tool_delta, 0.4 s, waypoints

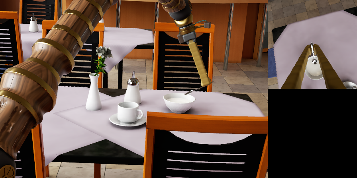R 321 519 1801, 40 92 -5, -13 0 -99, 7. Camera 666, 1 30 95, 100 -4 0

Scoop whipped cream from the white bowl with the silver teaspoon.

R479500520500500500493
